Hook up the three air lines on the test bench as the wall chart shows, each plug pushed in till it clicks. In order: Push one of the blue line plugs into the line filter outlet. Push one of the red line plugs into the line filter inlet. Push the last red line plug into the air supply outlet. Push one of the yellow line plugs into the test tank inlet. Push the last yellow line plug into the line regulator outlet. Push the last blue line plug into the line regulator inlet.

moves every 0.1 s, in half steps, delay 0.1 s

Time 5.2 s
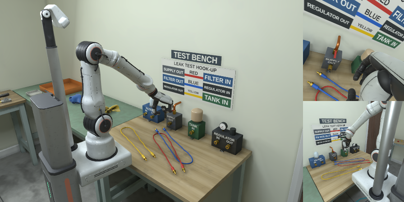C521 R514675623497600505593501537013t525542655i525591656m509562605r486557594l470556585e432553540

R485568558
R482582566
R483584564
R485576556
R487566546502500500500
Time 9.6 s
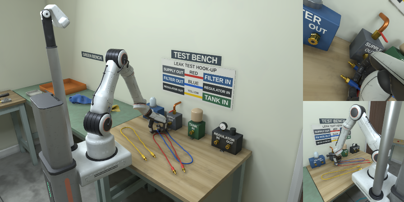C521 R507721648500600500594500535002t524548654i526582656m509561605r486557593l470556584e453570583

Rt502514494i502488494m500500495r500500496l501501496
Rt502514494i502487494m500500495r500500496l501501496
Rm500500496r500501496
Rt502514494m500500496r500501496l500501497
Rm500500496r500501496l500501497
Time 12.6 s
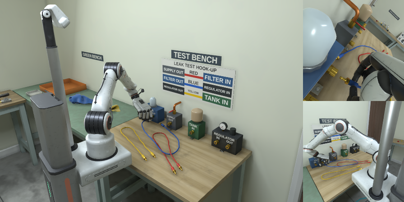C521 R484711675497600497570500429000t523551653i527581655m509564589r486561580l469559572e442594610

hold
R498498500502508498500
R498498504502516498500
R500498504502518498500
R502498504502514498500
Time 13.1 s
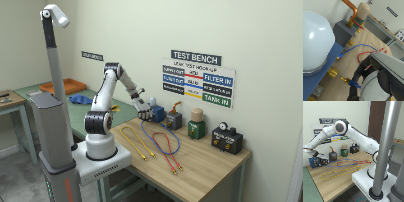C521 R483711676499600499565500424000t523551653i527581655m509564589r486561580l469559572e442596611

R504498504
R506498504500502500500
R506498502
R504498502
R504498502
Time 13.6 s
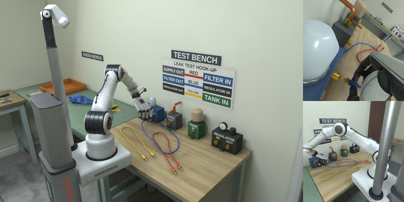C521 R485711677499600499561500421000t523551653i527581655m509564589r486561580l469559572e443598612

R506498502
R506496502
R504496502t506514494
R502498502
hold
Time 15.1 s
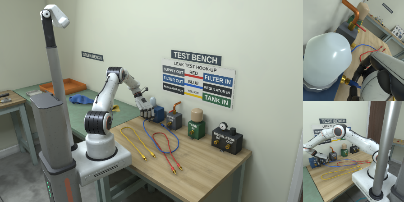C521 R488711681499600499561500421000t523551653i527581656m509564589r486561580l469559572e445602614

R512500504
R510500508
R508496510
R510492510
R512490508
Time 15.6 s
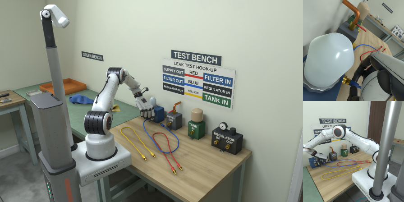C521 R489711681500600499561500421000t523551653i527581656m509564589r486561580l469559572e445603614

R512496504t507513495i502486492
R512500502
R510498504
R506498508
R504498504
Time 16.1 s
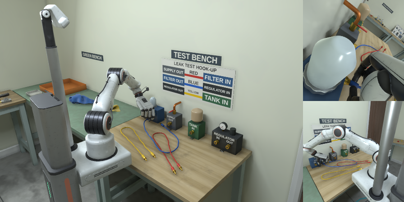C521 R489711682500600499561500421000t523551654i526581656m509564589r486561580l469559572e445603614

R502496498
R500496494
R498496494
R502498496
R504498500
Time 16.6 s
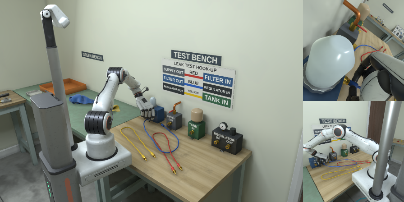C521 R489711681500600499561500421001t525550654i527581656m509564589r486561580l469559572e445602614

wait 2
Ri502487493
Rt503507498i501494497
Rt500499500i500499500
Ri500501500
Rt501499500i500501500
Rt501499499i500502499
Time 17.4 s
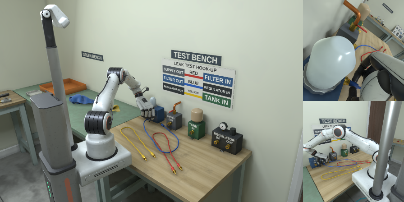C521 R489711682499600499561500421004t524548654i526582656m509564589r486561580l469559572e445603614

Rt501497500i500503500
Rt501493500i499508500m500498507r500500504l500499502
Rt500493500m500497510r500499506l501497508
Rt500497500i499504500m500498511r500495507l501498505
Rt499500500m500500508r500497507l502497505
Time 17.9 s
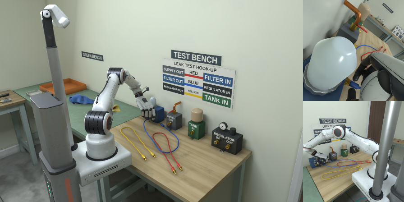C521 R490711682499600499561500421013t525541654i525590656m509561598r486560585l469557577e445603614

Rm500501505r499501505l501498504
Rm499501503r500501505
Rr500500503l500500503
Rm500500501
Rm500500501r500499501l500501502
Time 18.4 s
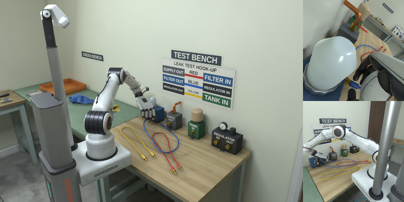C521 R489711682499600499561500421013t524542654i525591656m508562605r486558593l470555583e445603614

Rr500499501
hold
R500480496
R498454492
R501436474500508500500
R505434448500520500500
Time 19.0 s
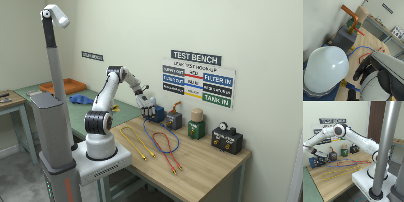C521 R489703680499600500559500420013t524542654i525591656m509562605r486557594l469555584e445597611

R514452424500528500500
R520474410500534502500
R522494404498538502500
R522502404496538500500
R522504402496538500500
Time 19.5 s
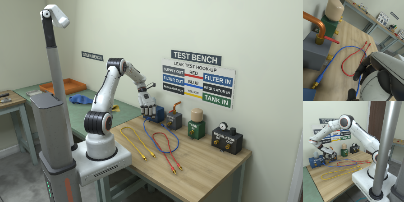C521 R494697657499600501532501405013t524542654i525591656m509562605r486557594l469555584e450584600

R522504402498538500500
R522504402498538502500
R522504402498538502500
R522504404498538500500
R522506402498538500500
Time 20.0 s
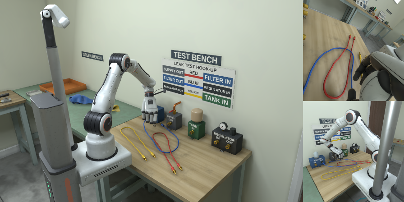C521 R500698634499600501501501400013t524542654i525591656m509562605r486557594l469555584e455578591

R522504402498538502500
R524504405498536502500
R524504403496538500500
R522504402496538500500
R522504404498536500500
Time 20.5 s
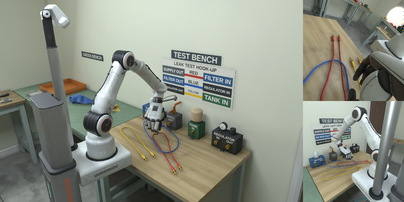C521 R506700609499600501466500406013t524542654i525591656m509562605r486557594l469555584e462572580

R522504404498536500500
R522504404498536500500
R522504404498536502500
R524502407500536500500
R524504407498538500500
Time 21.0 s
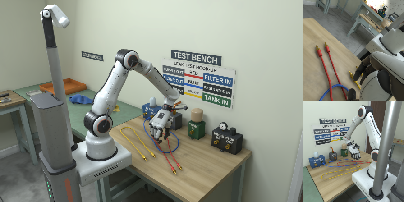C521 R512702583499600501436500423013t524542654i525591656m509562605r486557594l469555584e468569568

R522506404498538500500
R522508402498536500500
R522508406498536500500
R522514406498536500500
R520518414498532500500
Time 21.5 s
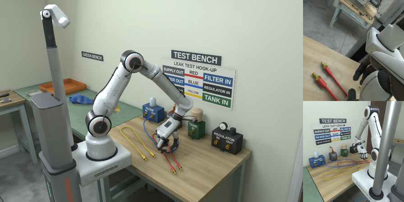C521 R519704558499600501413500451013t524542654i525591656m509562605r486557594l469555584e475568555

R516522428498528500500
R511520444498520498500
R509518458498512498500
R505510476498506498500
hold
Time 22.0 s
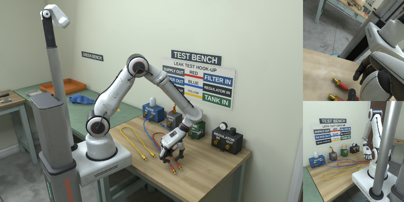C521 R523710541499600501405500470013t524542654i525591656m509562605r486557594l469555584e483572545

hold
R498498500
hold
hold
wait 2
R494510494500502500500
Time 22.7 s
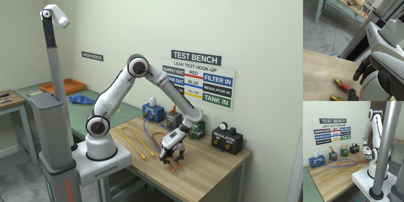C521 R523710541500600500405500470013t524542654i525591656m509562605r486557594l469555584e483572545

R492524488500506500500
R492532486500508500500
R492532488500506500500
R494528492500504500500
R496518496
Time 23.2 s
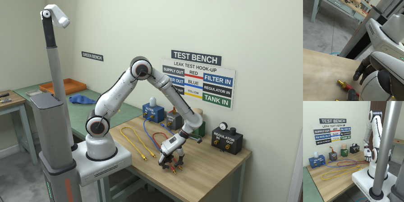C521 R521718538499600500403499475013t524542654i525591656m509562605r486557594l469555584e487575544

R492508498500508500500
R484502500500518500500
R480502498500522500500i499501501
R480504496500522500500t501501501
R482502496500520500500
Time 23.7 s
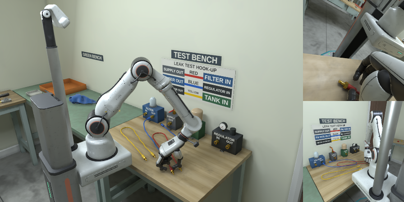C521 R518719538499600500401499490014t524542654i525591657m509562605r486557594l469555584e487575542

R482502498500520500500
R488506500
R496508498502504500500
R498512498t501500500
R500516500
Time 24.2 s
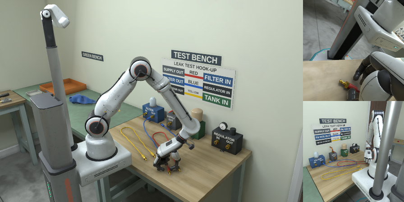C521 R515720537501600500400501499012t524544655i524592657m509562605r486557594l469555584e486574540

hold
R502510500t500498500
Rt500499500i500500501
hold
Ri500500502
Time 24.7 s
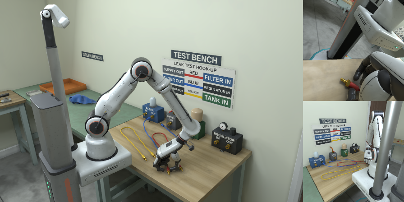C521 R515721538499600500400499500013t525543654i525591655m509562605r486557594l469555584e488575540

Rt499499500
Rt499504500i500497501
Ri500496501
hold
Rt500503500i500497501
Ri500497501
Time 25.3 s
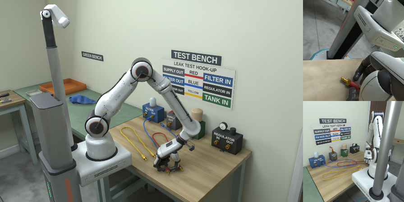C521 R515721538499600500400499500007t524546654i525588655m509562605r486557594l469555584e488575540

hold
Rt500503501i500497502
Ri500497502
Rt500503500i500497501
Rt500499500i500496501
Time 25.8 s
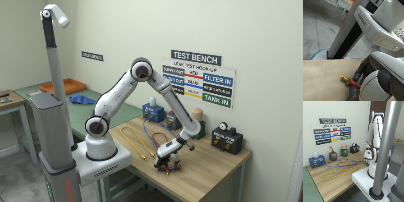C521 R515721538500600500400500500002t524550655i526584656m509562605r486557594l469555584e488575540

Rt501500499i500499500
Rt501507497i501495498m500500497r500500497l501500498
Rt502513494i502490495m500500495r500500496l501501496
Rt502515493i502487494r500500496
Rm500500495r500500496l501501496
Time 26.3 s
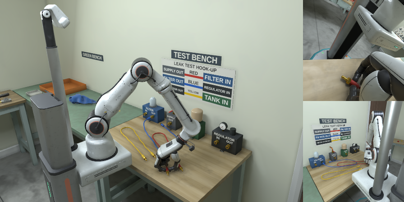C521 R515722538499600500400499500000t525552653i526582654m509562601r486557590l470556581e488575540

Rt502513495m500500496r500500496l501501497
Rm500500496r500501496l501501497
Rm500500496r500501496l500501497
Rm500500496r500501496l500501497
R500492500500498500500m500500496r499501496l500501497
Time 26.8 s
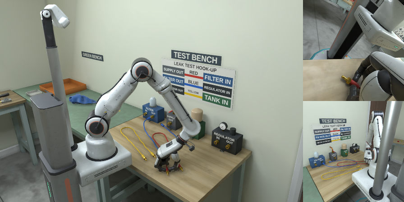C521 R515722538499600500400499499000t525552653i526582654m509562594r486558584l470558576e488576540

R500468500500494500500m500501496r499501497l500501497
R498440504500486500500
R492418516500476500500t502513494m500502498r500502498
R485418536500466500500
R477434559500462500500
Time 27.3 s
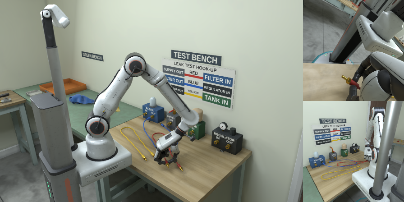C521 R514706541500600501402500482000t525552653i526582655m509564589r486560580l469559573e476567543

R468460579498462502500
R466482589498462502500
R464496593500462502500
R464502593502462502500
R464504595502462502500
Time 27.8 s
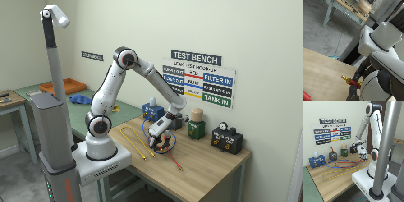C521 R505701565500600499415500448000t525552653i526582655m509564589r486560580l469559573e466564555

R464506593502462502500
R464504593502462502500
R464504591504462500500
R466504591504462500500
R464504591504462502500
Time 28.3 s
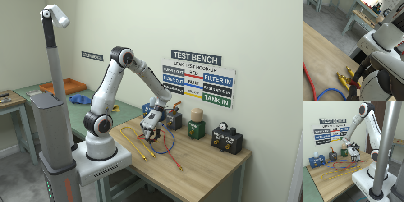C521 R496702587500600499436499423000t525552653i526582655m509564589r486560580l469559573e462565566

R466502593504464502500
R464502591502464502500
R464504589502462502500
R466504589504462500500
R466504591504462500500
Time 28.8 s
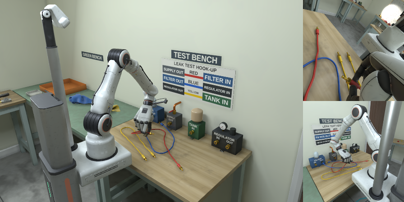C521 R486703615499600499471499404000t525552653i526582655m509564589r486560580l469559573e454571583

R466504589502462502500
R466504589502462502500
R466504587504464500500
R466504589504462500500
R466502589502462500500
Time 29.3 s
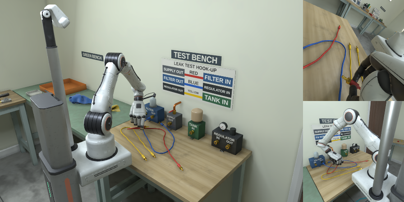C521 R478705638498600499503499400000t525552653i526582655m509564589r486560580l469559573e448577593

R466502587502462500500
R466504589504462500500
R468504589504462500500
R468504589502462500500
R470504589502462500500
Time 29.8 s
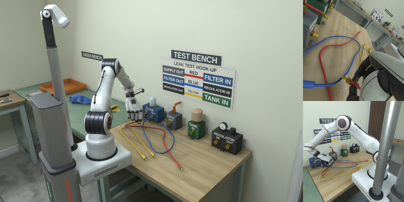C521 R467706665498600497541498409000t525552653i526582655m509564589r486560580l469559573e438589607

R478508592504462500500
R490512588504464500500
R506516572502468500500
R517518556504474500500
R523516539504486500500
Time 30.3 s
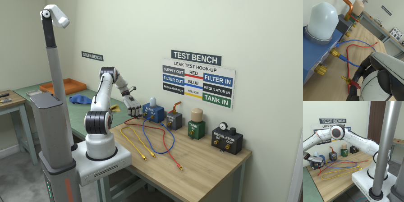C521 R466710687498600496567498426000t525552653i526582655m509564589r486560580l469559573e434604616

R523512523504494500500
hold
R504500500
hold
hold
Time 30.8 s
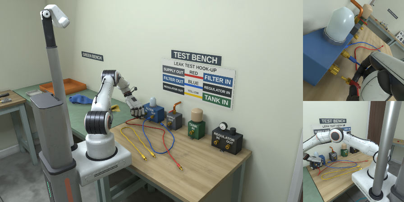C521 R468712690498600497569499428000t524552653i526582655m509564589r486560580l469559573e435607618

hold
hold
R502496498
hold
hold
hold
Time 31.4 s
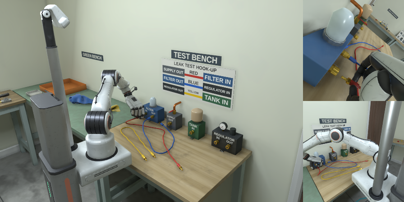C521 R469712690498600498569500428000t524552653i526582655m509564589r486560580l469559573e435607618

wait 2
R502496500502506498500
R506496502502510498500
R510496504
R510498506
R508498504
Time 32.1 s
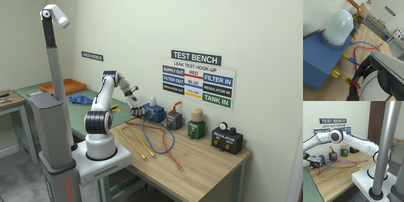C521 R470711691499600498566499425000t524552653i526582655m509564589r486560580l469559573e436609619

R506498504
R504498502
R504498502
R506496504
R506496502
